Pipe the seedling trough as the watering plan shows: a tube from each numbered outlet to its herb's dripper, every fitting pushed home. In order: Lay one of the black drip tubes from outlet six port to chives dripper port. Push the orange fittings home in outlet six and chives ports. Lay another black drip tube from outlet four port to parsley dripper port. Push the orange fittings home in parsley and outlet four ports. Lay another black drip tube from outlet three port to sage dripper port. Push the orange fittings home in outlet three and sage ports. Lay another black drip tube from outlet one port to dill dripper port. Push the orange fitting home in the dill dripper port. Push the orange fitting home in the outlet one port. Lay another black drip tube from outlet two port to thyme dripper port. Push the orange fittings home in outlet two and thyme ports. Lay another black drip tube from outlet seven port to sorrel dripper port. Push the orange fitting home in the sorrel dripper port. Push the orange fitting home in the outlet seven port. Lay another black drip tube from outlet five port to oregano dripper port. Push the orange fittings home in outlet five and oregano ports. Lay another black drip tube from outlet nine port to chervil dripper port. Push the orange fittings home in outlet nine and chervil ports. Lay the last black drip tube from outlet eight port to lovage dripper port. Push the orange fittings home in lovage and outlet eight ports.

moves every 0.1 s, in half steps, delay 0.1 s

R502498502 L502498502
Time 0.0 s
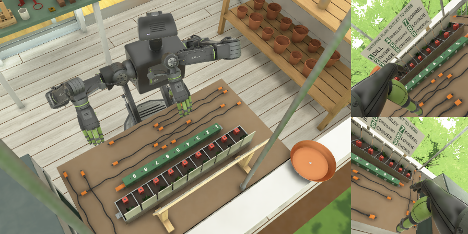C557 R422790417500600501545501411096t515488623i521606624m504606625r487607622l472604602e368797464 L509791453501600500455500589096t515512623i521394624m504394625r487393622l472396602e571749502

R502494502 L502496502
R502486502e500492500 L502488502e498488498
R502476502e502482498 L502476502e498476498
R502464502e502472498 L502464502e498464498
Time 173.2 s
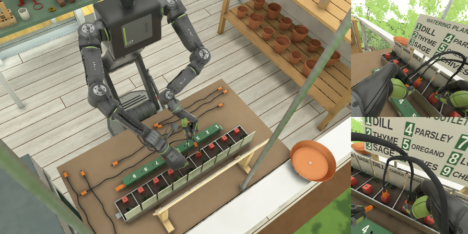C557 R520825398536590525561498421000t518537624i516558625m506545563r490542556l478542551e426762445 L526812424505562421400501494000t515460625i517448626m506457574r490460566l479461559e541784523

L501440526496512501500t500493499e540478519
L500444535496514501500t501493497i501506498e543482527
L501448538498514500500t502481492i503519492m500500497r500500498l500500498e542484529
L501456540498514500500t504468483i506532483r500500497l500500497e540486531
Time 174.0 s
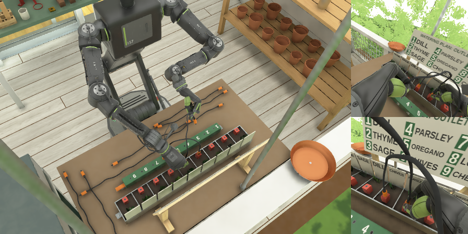C557 R520825398536590525561498421000t518537624i516558625m506545563r490542556l478542551e426762445 L525793441489558420401501514000t509445619i519463620m506456570r490460562l479460555e558778537

L502484542498512500500t510474484i505523483m500500497r500500497l500500498
L501490526m500500497l500500498
L501496508t511476485m500500497r500499497l500500498
Lm500500497l500499498
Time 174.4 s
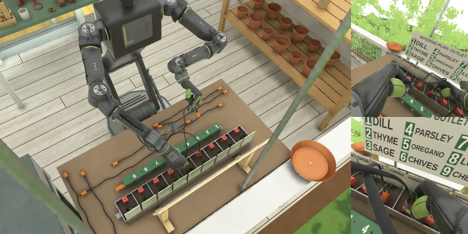C557 R520825398536590525561498421000t518536624i516558625m506545563r490542556l478542551e426762445 L525791447484558420402501520000t509444618i519463620m506455567r490460559l479460553e562778542

Lm500500497
Lr499499499
Lm500500497l500499499
Lr500499499
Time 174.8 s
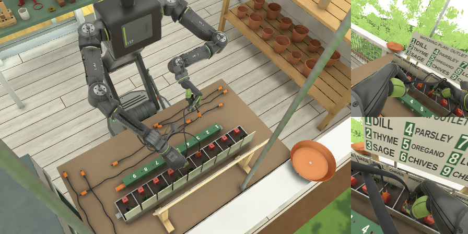C557 R520825398536590525561498421000t518536624i516558625m506545563r490542556l478542551e426762445 L525791446484558420402501519000t509444618i519463620m506455565r490459557l479459551e562778542

Lr500499499
Lr500498499
hold
hold
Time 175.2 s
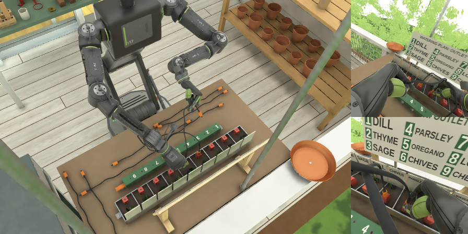C557 R520825398536590525561498421000t518536624i516558625m506545563r490542556l478542551e426762445 L525791446484558420402501519000t509444618i519463620m506455563r490457556l478458551e562778542

hold
hold
R499512506500500502500t502531485i506470484r500501500
R499502504500500500500t500512496i502488496
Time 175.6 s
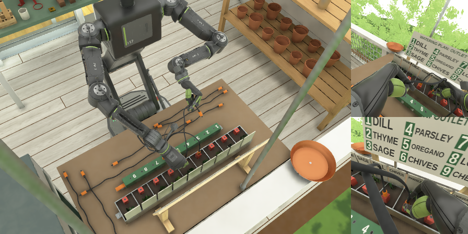C557 R520825398536590525561498421000t518536624i516558625m506545563r490542556l478542551e426762445 L525791446484558420402501519000t509444618i519463620m506455563r490457556l478458551e562778542

R501500504t500499500i500501500r500499500
Rt500497500i499503500r500499500 L498498502500502500500
Rt500496500i499505500 L494494499502508498500
R496498503t499492500i499509500m500500503r500499502l500499501 L491490494506514497500
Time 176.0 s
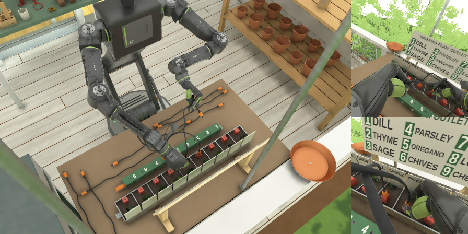C557 R520826398536590525561498421005t518533624i516560625m506545563r490542556l478542551e425762444 L525792446483558420402501521000t509444618i519463620m506455563r490457556l478458551e562778542

R489492496t498492500m500499507r500499506l501498505 L488488492508516497500
R478482490t498496500i500504500m500499504r500499505l500498504 L488490492507516495500
R458456491m500499506l501498506 L486492492509516494500
R440428495500500498500m500500505r500500502 L486490490509516496500
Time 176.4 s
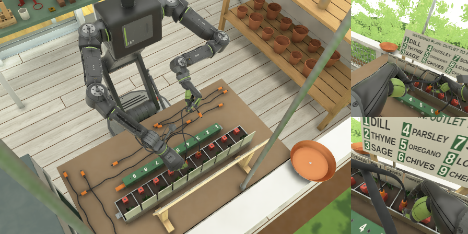C557 R517823396536590525561498421015t516526624i515568625m507544568r490540561l478540555e423762444 L523790444476563426405502532000t509444618i519463620m506455563r490457556l478458551e563775542

R431418502500502498500m500500505r500500502l501499504e421446488 L486488490508516497500e502476491
R429418513r500500502e420446494 L488490492508516497500
R430416517500500498500r500500502l500500501e421452502 L490490492507516495500e504486499
R432416518502500498500r500500502 L490490492507516495500e498486490
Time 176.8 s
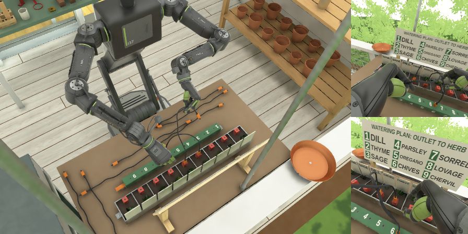C557 R500804397538589524560496420015t516526624i515568625m507544573r490540564l479539559e401748442 L519788441469569435411503545000t509444618i519463620m506455563r490457556l478458551e564769540

R433422524m500500501r500500502 L488492492509514496500
R437430536500502498500 L488490492508514497500
R456458557498510490500 L488488490508516497500
R478492577499518482500 L488490492508516497500
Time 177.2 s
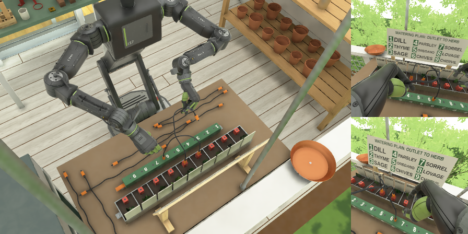C557 R487790404542588522556494417014t516526624i515568625m507544574r490540566l478539559e383742446 L516787439465574443417503555000t509444618i519463619m506455563r490457556l478458551e563766538

R493510587498520478500 L491490494506514497500
R502518587500518478500 L493494493506512497500
R508524586500518480500 L493494493506512497500
R511530581498520478500 L493492493508512497500
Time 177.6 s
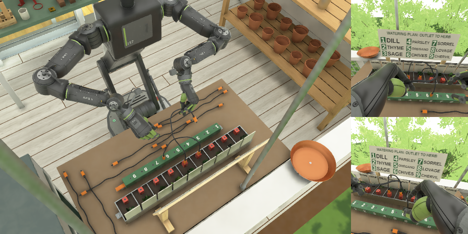C557 R487794423558580513541485410014t516526624i515568625m507544574r490540566l478539559e374748449 L514786437461578450423502564000t509444618i519463619m506455562r490457556l478458551e563763536

R514534579496522476500 L490490492507514495500
R519536570495524474500 L488490492507516495500
R523536559495524472500 L488490492508514497500
R526540554495526470500 L495494497504508499500
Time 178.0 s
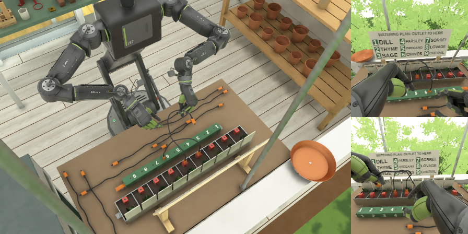C557 R491800436572570501524476406014t516526624i515567625m507544574r490540566l478539559e375759449 L512784436459582459429501571000t509444618i519464619m506455562r490457556l478458551e562761534

R528540552495526472500
R528542552497524472500 L501498504
R525538548495522474500
R514522530497512486500
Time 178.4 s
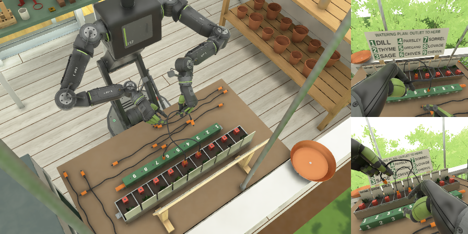C557 R497809447584551482497471404014t516526624i515567625m507544574r490540566l478539559e388783451 L511784435459582460431500572000t509444618i519464619m506455562r490457556l478458551e561760533

R504506511499504496500
R500498500
hold
hold
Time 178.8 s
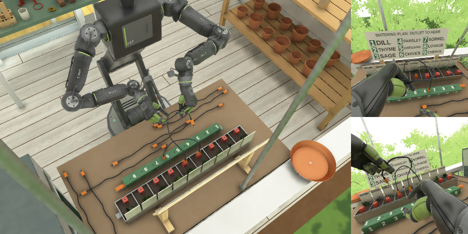C557 R498810448585549481495471404014t516526624i515567625m507544574r490540566l478539559e390785452 L511784435459582460431500572000t509444618i519464619m506455562r490457556l478458551e561760533

hold
hold
L499498504
hold
hold
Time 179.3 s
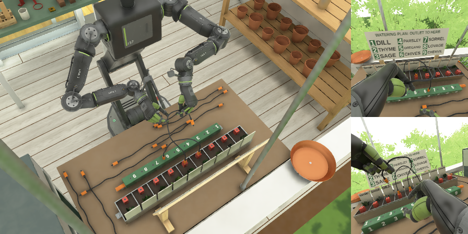C557 R498810448585549481495471404014t516526624i515567625m507544574r490540566l478539559e390785452 L511784435459582460431500572000t509444618i519464619m506455562r490457556l478458551e561760533

R496492501500498502500t500498500i500502500
R482464489502488510500t500495500i500505500
R463434478505476517500e431410488
R455420474508472523500e413388493
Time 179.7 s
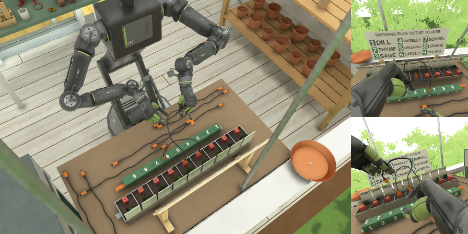C557 R495805446583554487503472404019t515523624i515571625m507544574r490540566l478539559e382775450 L511784435459582460431500572000t509444618i519464619m506455562r490457556l478458551e561760533

R453418476508472523500e420394508
R457420477508472521500
R462424479508474521500
R469426475508474521500
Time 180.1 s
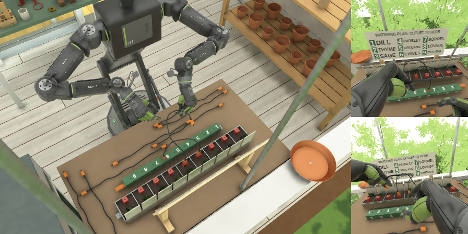C557 R485789441573568507527480406022t515521624i515572625m507544574r490540566l478539559e366755454 L511784435459582460431500572000t509444618i519464619m506455562r490457556l478458551e561760533

R477430474508474519500e476440515 Le500502500
R498436468508476519500e508448497
R529442460506476519500e546456475
R557450455505476517500e574458462 Le499492496
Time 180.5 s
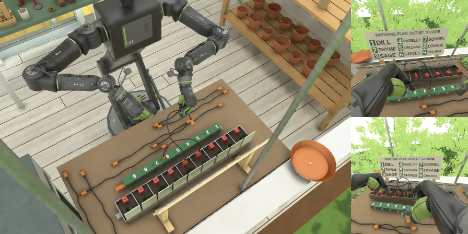C557 R482775434560577523546490412022t515521624i515572625m507544574r490540566l478539559e367743453 L511784435459582460431500572000t509444618i519464619m506455562r490457556l478458551e561760533

R567460455506478519500
R562476472504482513500
R546504496501490506500
R528524511
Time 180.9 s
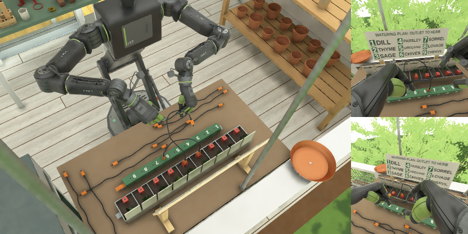C557 R495770426546582535560500420022t515521624i515572625m507544574r490540566l478539559e383738446 L511784435459582460431500572000t509444618i519464619m506455562r490457556l478458551e561759533

R521532516
R520536519
R522536518
R517526515
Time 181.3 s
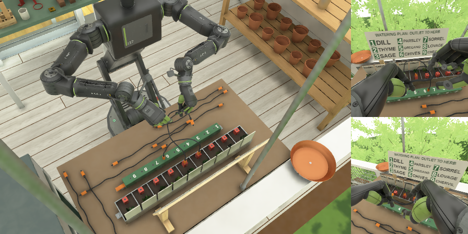C557 R499776428546582534560500420022t515521624i515572625m507544574r490540566l478539559e386740445 L511784436459582460431500572000t509444618i519464619m506455562r490457556l478458551e561759533

R510512508
hold
hold
hold
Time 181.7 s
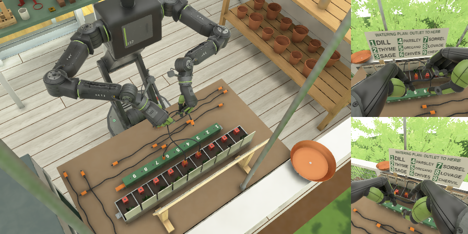C557 R501780430546582534560500420022t515521624i515572625m507544574r490540566l478539559e388741445 L511784435459582460431500572000t509444618i519464619m506455562r490457556l478458551e561759533

hold
Rt500505500i500496500
hold
Ri500496500
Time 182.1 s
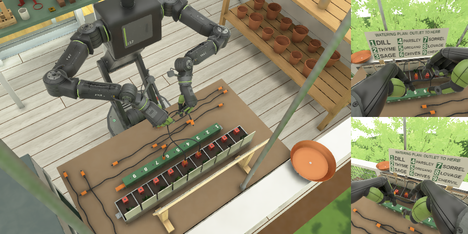C557 R501780430546582534560500420019t516524624i515571625m507544574r490540566l478539559e388741445 L511784435459582460431500572000t509444618i519464619m506455562r490457556l478458551e561759533

Rt500504500i500496500
Ri500496500
Rt500503500i500496500
Rt500503500i500496500
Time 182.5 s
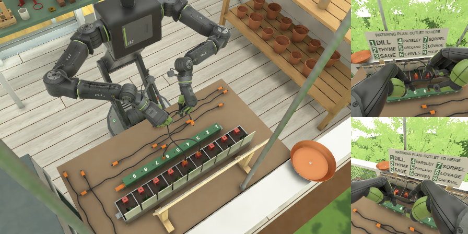C557 R501780430546582534560500420011t516528624i516565625m507544574r490540566l478539559e388741445 L511784435459582460431500572000t509444618i519464619m506455562r490457556l478458551e561759533

Rt499503500i500496500
Rt499503500i500496500
Rt499503500i500496500
Rt500503500i500496500
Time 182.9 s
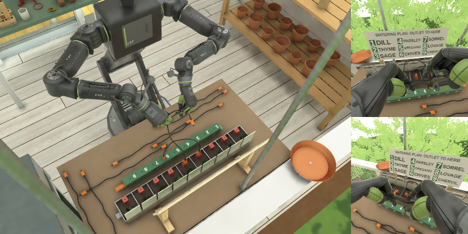C557 R501780430546582534560500420005t515532624i516561625m507544574r490540566l478539559e388741445 L511784435459582460431500572000t509444618i519464619m506455562r490457556l478458551e561759533

Rt500504500i500495500
Rt500504500i500495500
Rt500504500i501495500
Rt500504500i501495500
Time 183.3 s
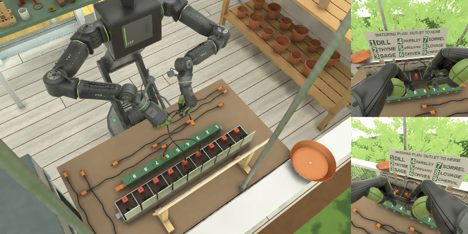C557 R501780430546582534560500420000t515536624i516555626m507544574r490540566l478539559e388741445 L511784435459582460431500572000t509444618i519464619m506455562r490457556l478458551e561759533

Rt500504500i501495500
Rt500504500
Rt500504500
Rt500505500i500495498
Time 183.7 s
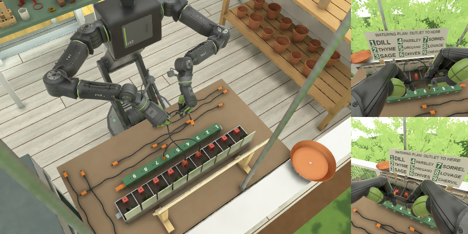C557 R501780430546582534560500420000t515539625i517551626m507544574r490540566l478539559e388741445 L511784435459582460431500572000t509444618i519464619m506455562r490457556l478458551e561759533

Rt500506500
Rt500507499
Rt500508499
Rt502519493i503483493m500500498r500500499l501501499
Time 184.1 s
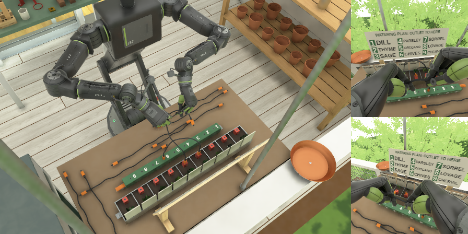C557 R501780430546582534560500420000t514539626i517549625m507544574r490540566l478539559e388741445 L511784435459582460431500572000t509444618i519464619m506455562r490457556l478458551e561759533

Rt504534483i506470483m500500497r500500497l501500497
Rt506547474i509460472m500500497l501500497
Rm500500497r500500497l501500497
Rm500500497r500500497l501500497
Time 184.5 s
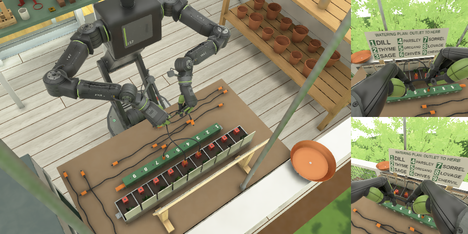C557 R501780430546582534560499420000t511541625i518547624m507544571r490540563l479539557e388741445 L511784435459582460431500572000t509444618i519464619m506455562r490457556l478458551e561759533

Rt510544475m500500497
Rm500500497r500500497l500500498
Rm500500497r500501497l500500498
Rm500500497
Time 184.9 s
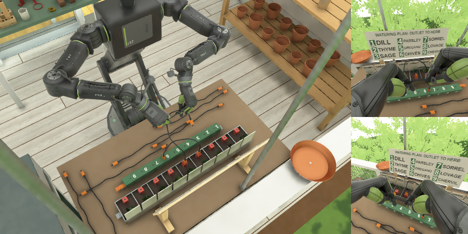C557 R501780430546582534560500420000t510543625i518546624m507544567r490540559l479539554e388741445 L511784435459582460431500572000t509444618i519464619m506455562r490457556l478458551e561759533

Rm500500497r500501498l500501498
Ri508466475m500500497r500501498 Li505521484
Rt512539477m500500497
Rm500501497r499501499l500501499
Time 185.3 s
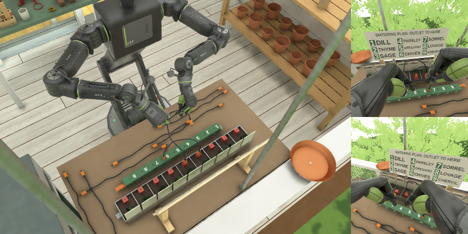C557 R501780430546582534560500420000t508547623i518543623m507545565r490541557l479540552e388741445 L511784435459582460431500572000t509444618i519464619m506455562r490457556l478458551e561759533

Rr499501499
hold
Rr500501499l500501500 Lt510478486i504520485
Lt508492495i501506495m500500502r500502502l501501502
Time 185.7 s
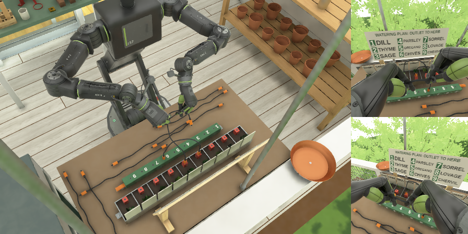C557 R501780430546582534560500420000t508548623i518543623m506546563r490542556l478541551e388741445 L511784435459582460431500572000t509444618i519464619m506455562r490457556l478458551e561759533

L501500504t506515504i497483504m500502507r500501504l501502505
Lt505528506i496472506m500501507r500502509l501503506
L501502504t505529506i495466507m500501510l500501506
Lt506524506i495464507m500500508l500501504
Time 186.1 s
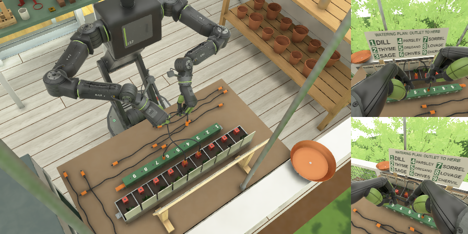C557 R501780430546582534560500420000t508548623i518543623m506546563r490543556l478542551e388741445 L511785435459582460431500572000t511463622i517444623m506456570r490459564l479461557e561759533

L500500502t505510502i498485502m500500503r500500502
L500500502t502502501i499500500m500500501l500500501
L501502504i501506500l500500501
L501502504
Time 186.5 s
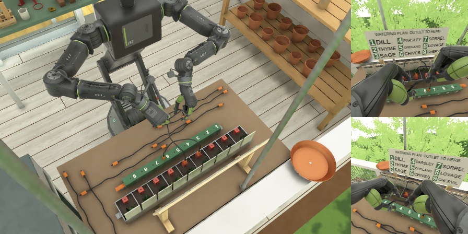C557 R501780430546582534560500420000t508548623i518542622m506546563r490543556l478542551e388741445 L511785435459582460431500572015t515474625i515430625m506456574r490459566l479461559e561760533

hold
L500500502i500501500
L503496506
L510476512
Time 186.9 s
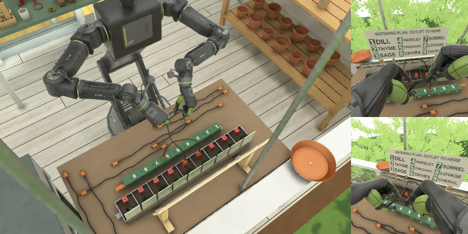C557 R501780430546582534560500420000t508548623i518542622m506546563r490543556l478542551e388741445 L511786436459582460431500572014t515474625i516432626m506456574r490459566l479461560e562760534

L520460519
L525464524
L527476526500500498500
L534488530494496491500
